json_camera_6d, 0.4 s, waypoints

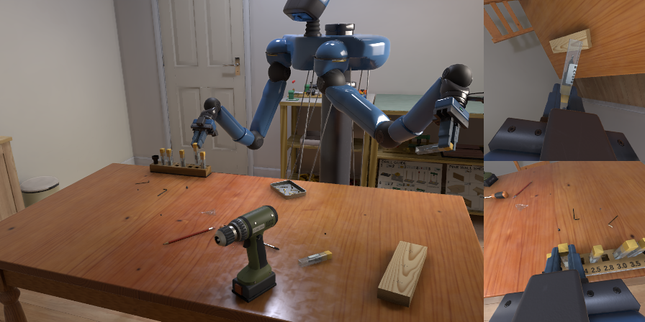R -191 -70 1712, -26 80 -54, -94 -8 33, 17. L 547 -42 1085, -30 89 -35, 76 45 48, 17. Base. Camera 1367, -3 -95 -32
{"right": {"position": [-0.191, -0.070, 1.712], "rotation": [-0.225, -0.589, -0.776, -0.940, -0.078, 0.332], "gripper": 0.017}, "left": {"position": [0.547, -0.042, 1.085], "rotation": [-0.580, 0.115, 0.806, 0.755, 0.447, 0.479], "gripper": 0.017}, "base": [0.000, 0.000, 0.000]}

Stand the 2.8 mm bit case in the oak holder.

{"right": {"position": [-0.192, -0.058, 1.717], "rotation": [-0.198, -0.662, -0.723, -0.941, -0.078, 0.329], "gripper": 0.012}, "left": {"position": [0.548, -0.042, 1.085], "rotation": [-0.580, 0.115, 0.806, 0.755, 0.447, 0.480], "gripper": 0.013}, "base": [0.000, 0.000, 0.000]}
